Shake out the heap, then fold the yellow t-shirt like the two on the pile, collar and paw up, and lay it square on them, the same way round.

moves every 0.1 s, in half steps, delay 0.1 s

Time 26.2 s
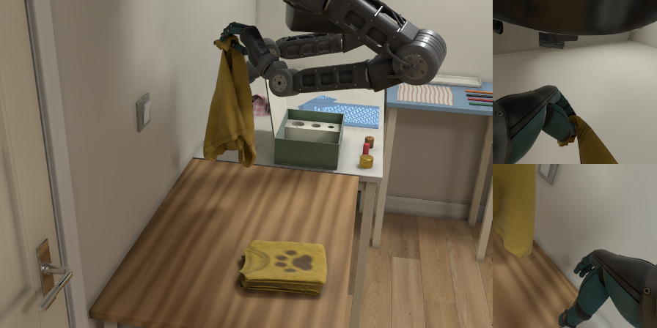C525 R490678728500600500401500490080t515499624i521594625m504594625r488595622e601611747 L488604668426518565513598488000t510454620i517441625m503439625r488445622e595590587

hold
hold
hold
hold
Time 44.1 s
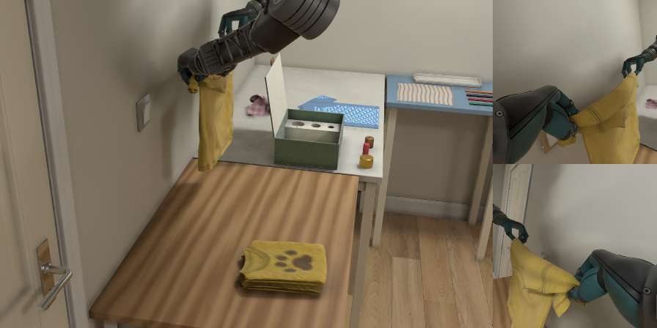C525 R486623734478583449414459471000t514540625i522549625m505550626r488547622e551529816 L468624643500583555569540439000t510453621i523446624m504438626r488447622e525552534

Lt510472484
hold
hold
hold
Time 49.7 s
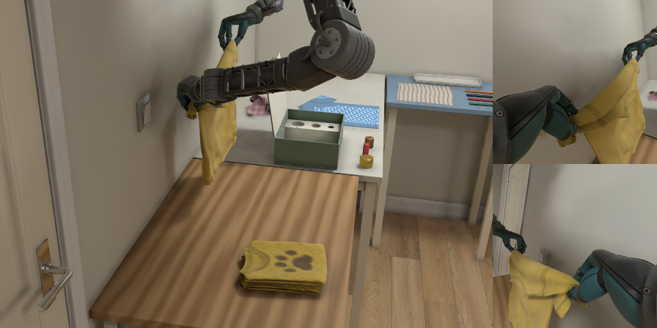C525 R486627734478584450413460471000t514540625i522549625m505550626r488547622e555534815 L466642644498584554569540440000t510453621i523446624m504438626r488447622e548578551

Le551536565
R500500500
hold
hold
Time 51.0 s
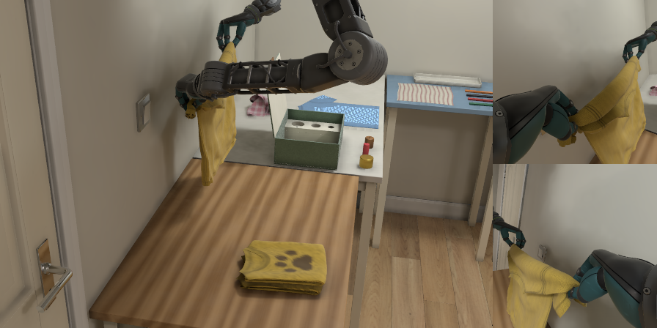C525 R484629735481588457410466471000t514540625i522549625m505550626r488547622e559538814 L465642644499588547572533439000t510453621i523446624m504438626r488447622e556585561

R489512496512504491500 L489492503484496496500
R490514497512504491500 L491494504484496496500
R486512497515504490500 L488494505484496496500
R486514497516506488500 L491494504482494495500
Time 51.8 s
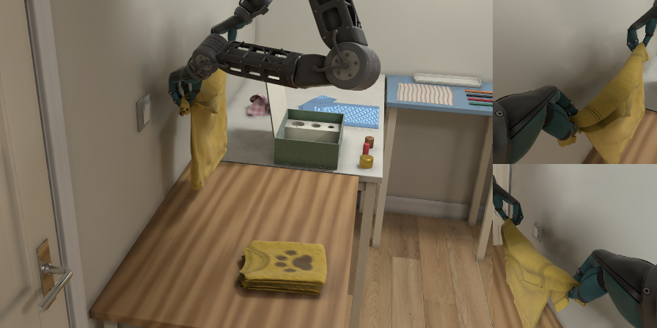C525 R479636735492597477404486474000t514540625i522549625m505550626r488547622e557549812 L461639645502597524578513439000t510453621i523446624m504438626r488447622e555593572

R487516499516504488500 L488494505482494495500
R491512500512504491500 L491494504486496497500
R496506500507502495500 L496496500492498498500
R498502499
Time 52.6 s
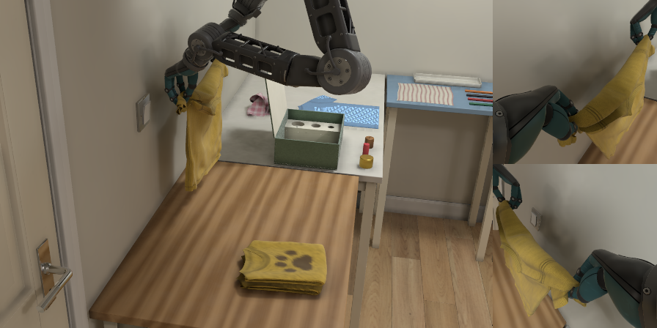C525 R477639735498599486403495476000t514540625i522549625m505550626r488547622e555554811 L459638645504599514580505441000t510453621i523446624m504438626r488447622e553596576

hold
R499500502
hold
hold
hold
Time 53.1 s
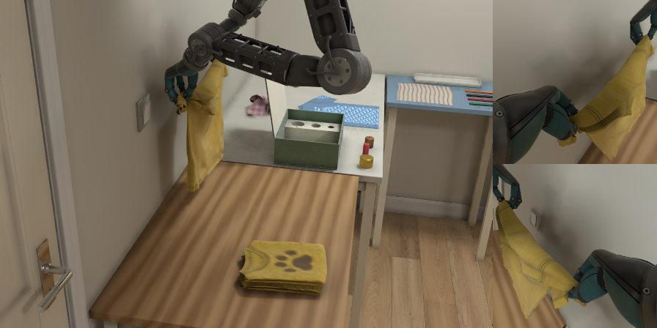C525 R477639735498599486403495476000t514540625i522549625m505550626r488547622e555554811 L459638645504599514580505441000t510453621i523446624m504438626r488447622e553596576

hold
hold
hold
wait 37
R497566501 L496568503
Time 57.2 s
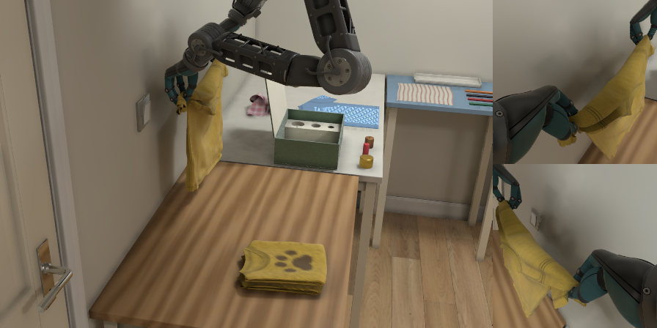C525 R477639735498599486403495476000t514540625i522549625m505550626r488547622e555554811 L459638645504599514580505441000t510453621i523446624m504438626r488447622e553596576

R495624502 L496624503e500510521
R499610497 L497608501e498512520
R496530500 L495530502e498504508
R491426504 L489428503
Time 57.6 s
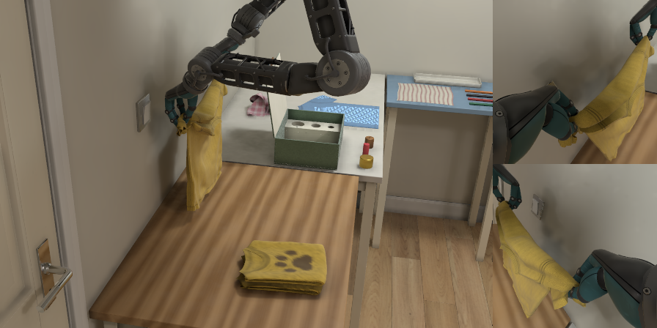C525 R476656735498599485403494476000t514540625i522549625m505550626r488547622e556566805 L458655645505599514580505441000t510453621i523446624m504438626r488447622e552598579

R491362504 L493364501
R494384503 L492386502
R495464502 L495464502
R496572500 L496572500
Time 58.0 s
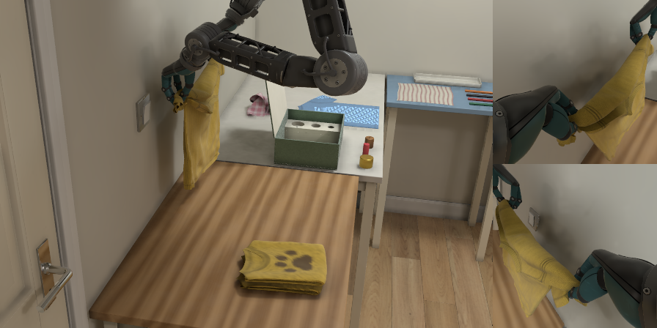C525 R475636736498599486403494476000t514540625i522549625m505550626r488547622e554554811 L456636645504599514580505441000t510453621i523446624m504438626r488447622e550598577

R494638499 L493636501e501510519
R497618498 L496618500
R496538500 L495538502
R488426505 L492430502
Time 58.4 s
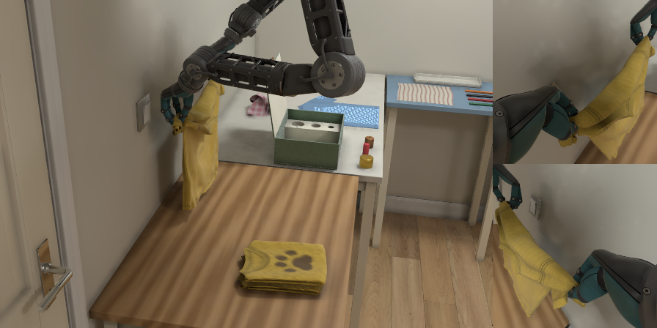C525 R474656736498599485403495476000t514540625i522549625m505550626r488547622e555567805 L455656645505599514580505441000t510453621i523446624m504438626r488447622e550599580

R491362504 L492364502
R492384502 L492384502
R495456502 L493454501
R497520498 L495520497
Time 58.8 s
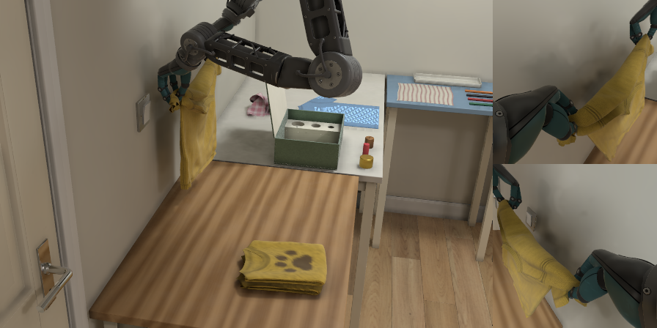C525 R472636736498599486403494476000t514540625i522549625m505550626r488547622e553555811 L454636646504599514580505441000t510453621i523446624m504438626r488447622e547599578

R495544502 L495546502
R497542501 L497542501
R500524500 L499524502
R500508500
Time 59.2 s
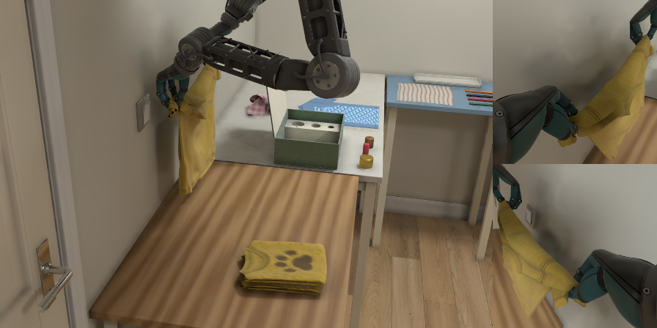C525 R471643737498599485403495476000t514540625i522549625m505550626r488547622e553560809 L453643646505599514580505441000t510453621i523446624m504438626r488447622e547599579

L500504500
hold
hold
R500500500
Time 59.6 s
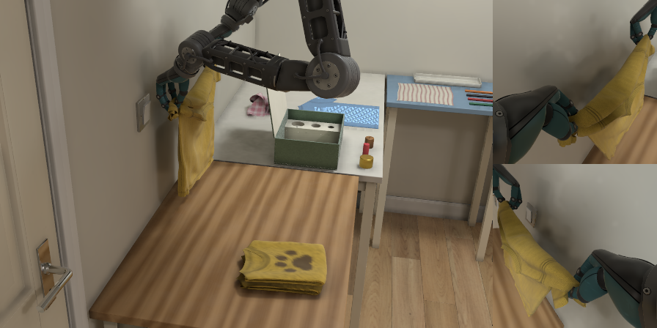C525 R471643736498599486403494476000t514540625i522549625m505550626r488547622e553560809 L453643646504599514580505441000t510453621i523446624m504438626r488447622e547599579

hold
hold
hold
hold
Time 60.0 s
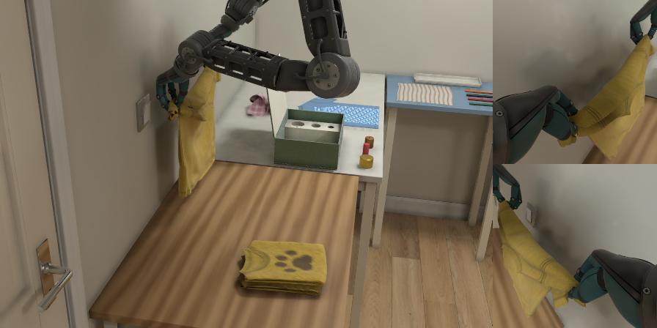C525 R471643736498599486403494476000t514540625i522549625m505550626r488547622e553560809 L453643646504599514580505441000t510453621i523446624m504438626r488447622e547599579

hold
hold
hold
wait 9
R500512500503506499500 L501512498499500502500
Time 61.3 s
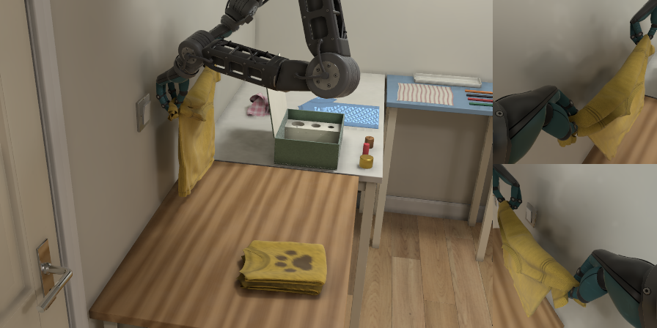C525 R471643736498599486403494476000t514540625i522549625m505550626r488547622e553560809 L453643646504599514580505441000t510453621i523446624m504438626r488447622e547599579

R500526500504512500500 L501526498496500503500
R501544498507518499500 L502542497494500503500
R500552500509522500500 L499550497494500503500e510504515
R502556497509526500500 L502556497493500505500
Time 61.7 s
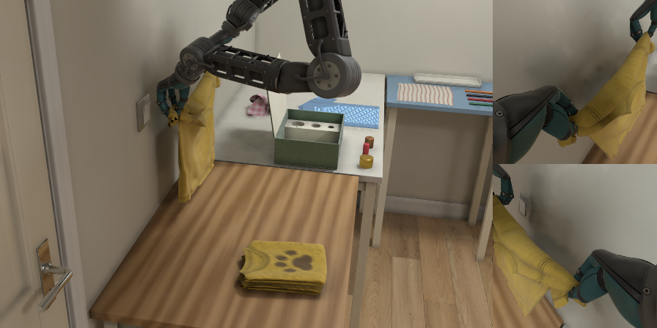C525 R471650737497599489401495485000t514540625i522549625m505550626r488547622e555566806 L453649646503599512580505440000t510453621i523446624m504438626r488447622e548599579

R506556497509526500500 L506556497493500505500
R519552495508524498500 L519552495494502503500
R537548491507520495500 L536548493494504499500
R555546487508518493500 L556546490494506499500
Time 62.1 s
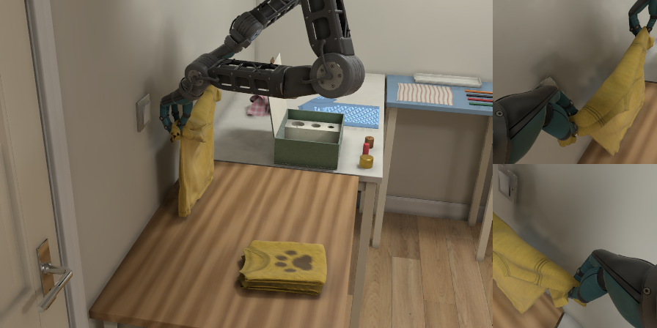C525 R474662736497600496400497503000t514540625i522549625m505550626r488547622e560579796 L456661644501600506579503439000t510453621i523446624m504438626r488447622e551599581

R565546486507518492500e532522472 L566546488492506498500
R566544484505514496500 L567544487
R561542488504508497500 L560542490497504498500
R561544488501504498500 L559542489498504499500
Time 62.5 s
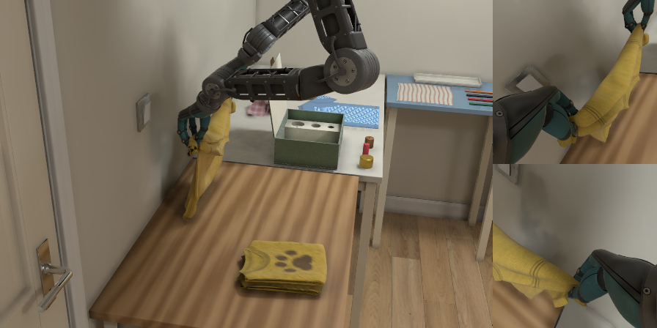C525 R487671733500600500401500513000t514540625i522549625m505550626r488547622e567583791 L469671642502600503577500436000t510453621i523446624m504439626r488447622e559595579

R560544487 L559542489499504502500
R560544487500502500500 L560544487499504502500
R560542487 L560544487
R557542488500502500500e526504482 L559542489497502501500
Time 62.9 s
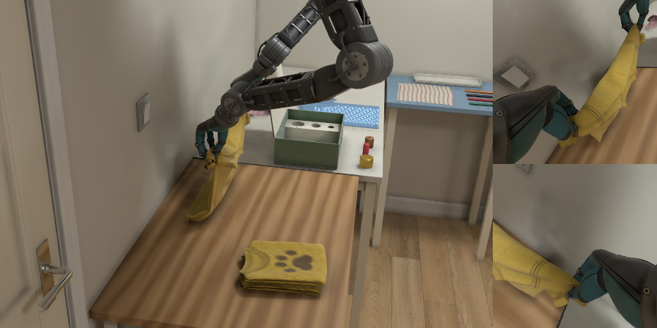C525 R499680731500600500401500514000t514540625i522549625m505550626r488547622e574584786 L481679639501600502575500434000t510453621i523446624m504439626r488447622e564591577

R559540489500502500500e523504483 L560540490499502502500
R560540487500502500500e525506480 L561540488499504502500
R562540487500502500500e528506479 L561540486
R561540488e526504478 L561538488498504499500
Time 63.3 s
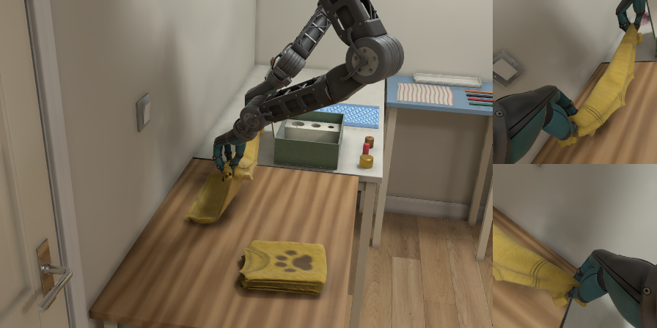C525 R511688728500600500401500515000t514540625i522549625m505550626r488547622e579585783 L493688637500600501574500433000t510453621i523446624m504439626r488447622e569588576

R559538489500502500500 L560538490
R550530489 L549530490499502502500
R537522491 L536522493499502502500
R520510497 L518510496
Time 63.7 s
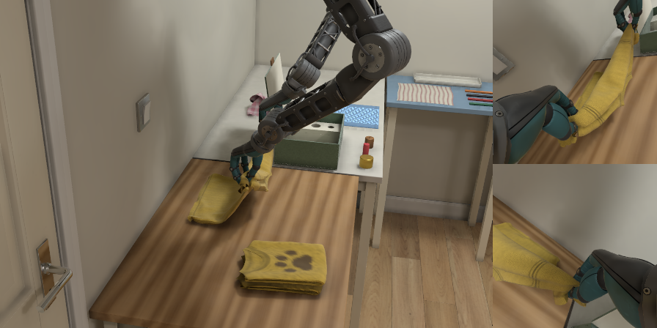C525 R522694726500600500401500516000t514540625i522549625m505550626r488547622e583585778 L503694635500600500573500432000t510453621i523446624m504439626r488447622e572585576

L506504497
R500500500
hold
hold
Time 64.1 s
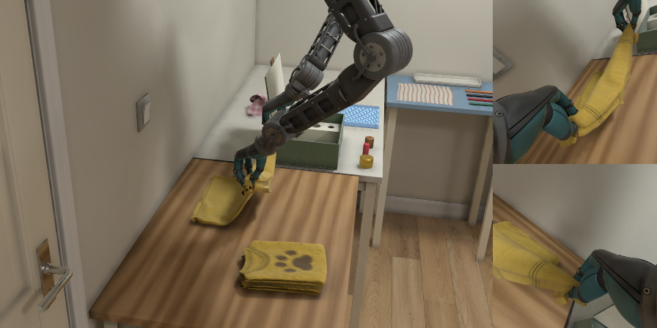C525 R523695726500600500401500516000t514540625i522549625m505550626r488547622e583585778 L504695635500600500573500431000t510453621i523446624m504439626r488447622e572585575

hold
hold
Re500504504 Le506504501
R500498500e500508509 Le509508500
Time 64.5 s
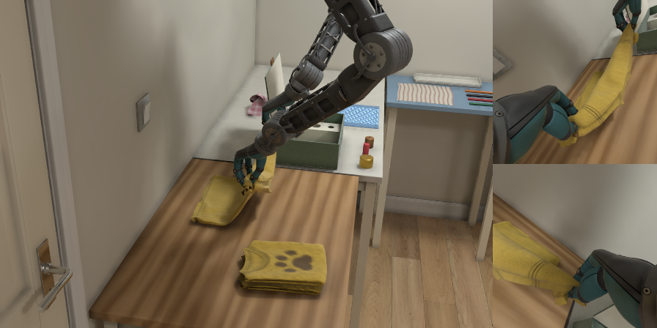C525 R522695726500600500401500516000t514540625i522549625m505550626r488547622e583586778 L504695635500600500573500431000t510453621i523446624m504439626r488447622e572585575

Re502512513 L500498500e513512498
Re504514514 Le514514496
Re503518515 Le515516494
R499498502e504518518 Le516518495
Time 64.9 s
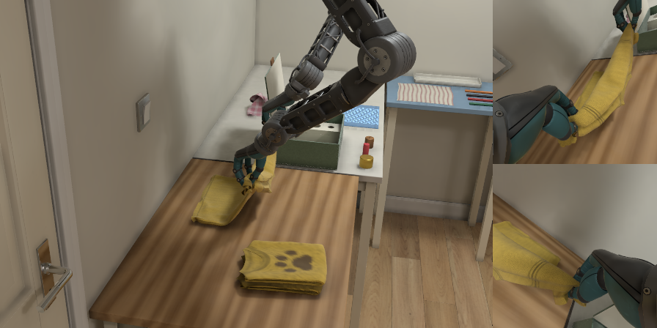C525 R522695726500600500401500516000t514540625i522549625m505550626r488547622e584588781 L504694635500600500573500431000t510453621i523446624m504439626r488447622e575588575

Re504520518 Le517520494
Re503522520 Le517522494
Re501524519 Le517524494
Re501524519 Le517524494
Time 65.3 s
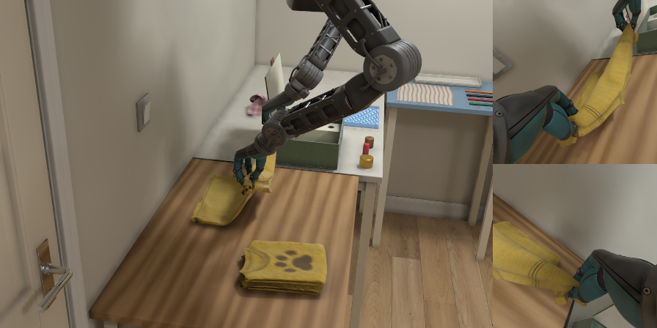C525 R522694726500600500401500516000t514540625i522549625m505550626r488547622e584593785 L504694635500600500573500431000t510453621i523446624m504439626r488447622e578592573

R499500502e501524519 Le516524495
R499500502e501524519 Le515524494
Re499524518 Le515524494
R500500500500502500500e499524518 L498500499e514524496
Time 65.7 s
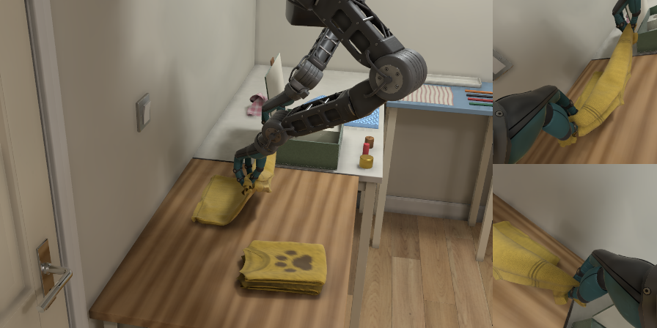C525 R522694726500600499401501516000t514540625i522549625m505550626r488547622e585597789 L504694635500600500573500431000t510453621i523446624m504439626r488447622e582597572

Re498522515 Le511520497
R500502500e498518512 Le509518496
Re499516511 L500502500e506514497
Re501514507 Le505514498
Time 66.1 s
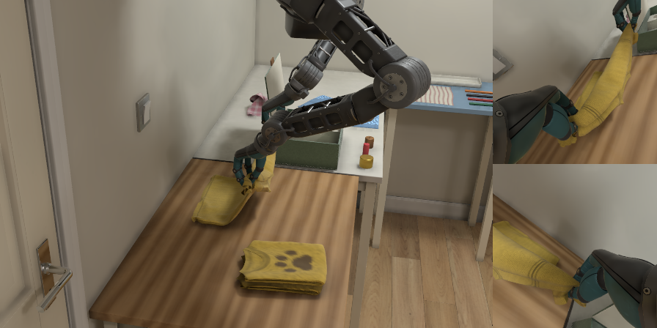C525 R522695726500600500401500517000t514540625i522549625m505550626r488547622e584601791 L504694635500600500573500431000t510453621i523446624m504439626r488447622e583600572

hold
hold
hold
hold
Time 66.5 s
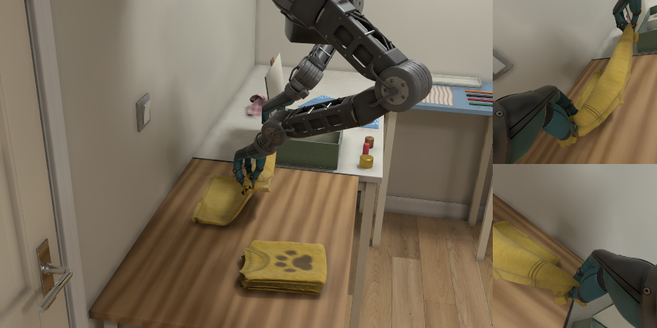C525 R522695726500600500401500517000t514540625i522549625m505550626r488547622e584602792 L504695635500600500573500431000t510453621i523446624m504439626r488447622e584602571

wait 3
R507504499 L507504499
R515508497 L515508497500502500500
R526512494 L526512494500504500500
R532516492 L530516491500506500500
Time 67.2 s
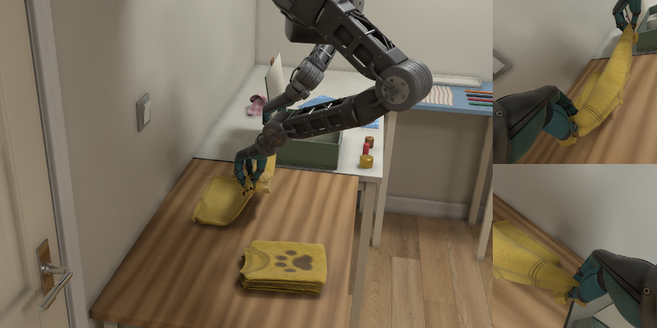C525 R524696726500600500401500517000t514540625i522549625m505550626r488547622e586602792 L506696634500600500572500431000t510453621i523446624m504439626r488447622e584600570

R533518493 L532518492500506500500
R533520493502500501500 L533520493500506500500
R532520492 L533520493500506500500
R533522493 L532522492500506500500
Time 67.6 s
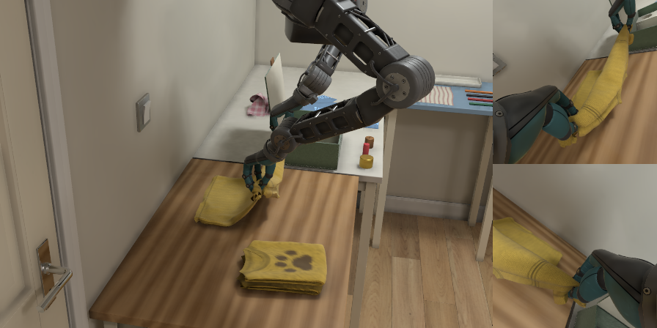C525 R531699724500600500401500517000t514540625i522549625m505550626r488547622e588602789 L512699633500600500569500428000t510453621i523446624m503439626r488447622e584598568

R532522492 L532524492500506500500
R531522494 L531524494501506498500
R532524492 L532524492
R531524494501500503500e508510490 L529524493502504501500
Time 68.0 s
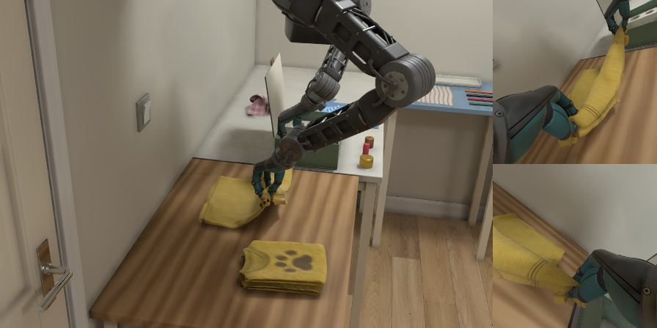C525 R537704723500600500401500516000t514540625i522549625m505550626r488547622e591603787 L519704631500600500566500425000t510453621i523446624m503439626r488447622e583597565

R532524492500500504500 L532524495503502504500
R531526494500500504500 L531526494503500504500
R521530496502500505500 L519528495505500503500
R505532498501500507500 L505532498505500503500
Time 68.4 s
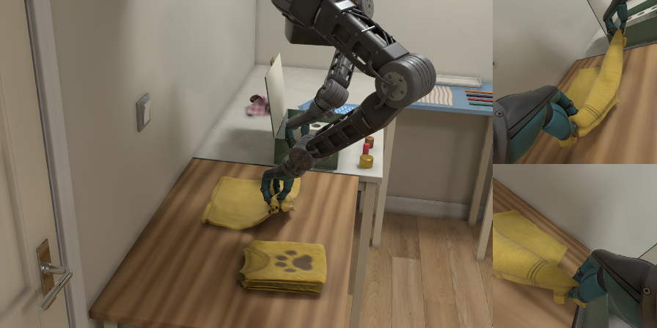C525 R543709722497600500401497516000t514540625i522549625m505550626r488547622e593606784 L525709630498600502565503424000t510453621i523446624m503439626r488447622e582597564

R488532500501500507500 L488532500506500506500
R481530505501500507500 L482530504506500506500
R475526504502500508500 L475528504504500505500
R470526504 L471526502504500505500
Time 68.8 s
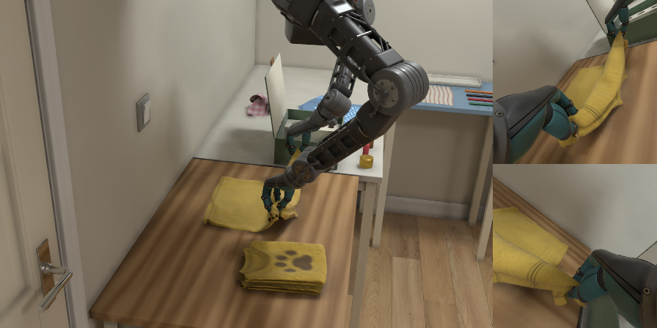C525 R541715722492600501402492516000t514540625i522549625m505550626r488547622e592610781 L522715631495600506565508424000t510453621i523446624m503439626r488447622e577602563

R475528504502500505500 L475528504505500503500
R481530505502500505500 L480530503505500503500
R488526500502500505500 L486526504505500503500
R493520501500500504500 L492520502
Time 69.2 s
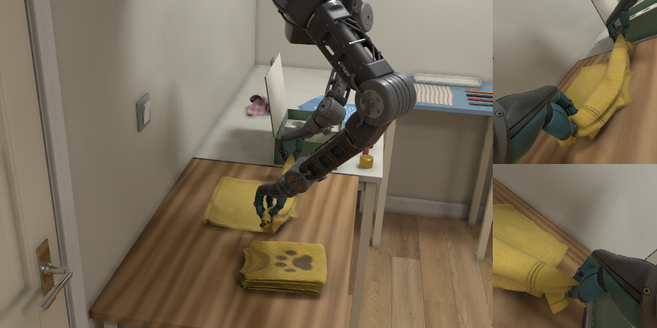C525 R536720723488599503402488516000t514540625i522549625m505550626r488547622e591613778 L518720631492599509565512425000t510453621i523446624m503439626r488447622e573607563

L496512500501500503500
R497504501
hold
R500500500
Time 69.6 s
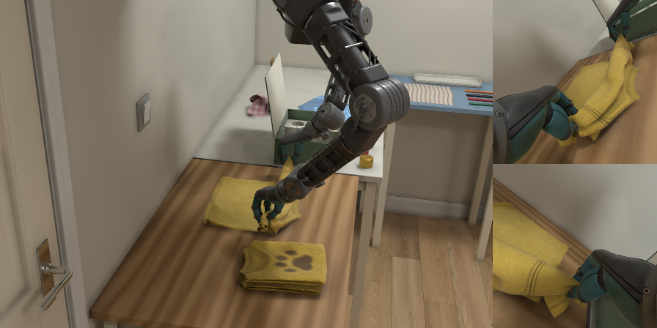C525 R535723723486599502402486516000t514540625i522549625m505550626r488547622e590614777 L517723632491599510565514425000t510453621i523446624m503439626r488447622e571609563

hold
hold
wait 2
R502508501 L500506500502500501500
R502516501501500503500 L501514498
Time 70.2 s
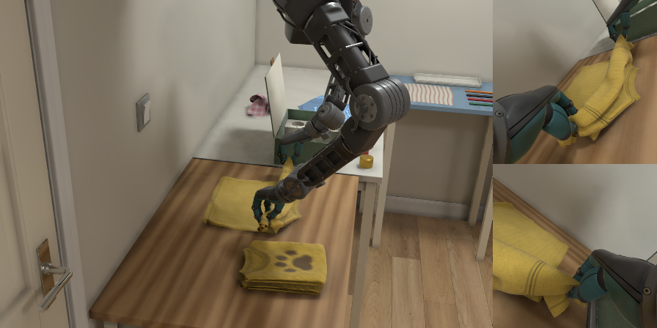C525 R535723723486599502402486516000t514540625i522549625m505550626r488547622e590614777 L517723632491599510565514425000t510453621i523446624m503439626r488447622e571609563

R504522500502500505500 L504522497503502502500
R508524498501500507500 L507526495505502503500
R518524496501500507500 L516524493506500506500
R524520493502500505500 L524518493
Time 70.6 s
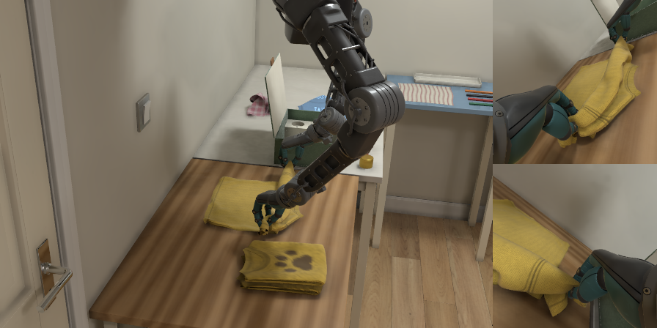C525 R536728723482598503403482516000t514540625i522549625m505550626r488547622e590617773 L517728631489598513564517425000t510453621i523446624m503439626r488447622e567612562

R531512494500500504500 L532512495503500502500
R532506492 L532506495503500502500
R532502495 L532504492
R532502492 L532502495
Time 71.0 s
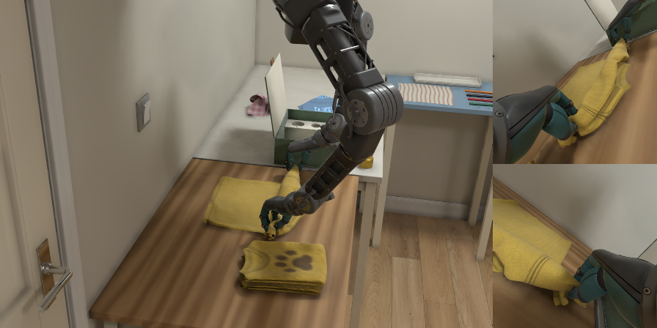C525 R542730722480598503403479516000t514540625i522549625m505550626r488547622e591618771 L523730630487598516564521426000t510453621i523446624m503439626r488447622e568611563

R527502497 L526502494
R518500496502500501500 L518500496
hold
R504500497
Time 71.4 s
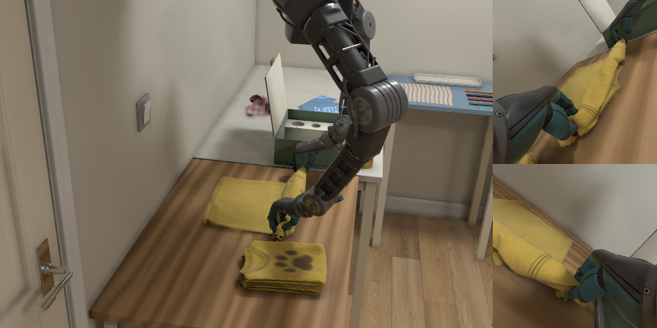C525 R547730722480598503403479516000t514540625i522549625m505550626r488547622e592617770 L528730629487598516564521426000t510453621i523446624m503439626r488447622e570610563

L500500500
hold
hold
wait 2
R495494502499496497500 L493494501498498499500
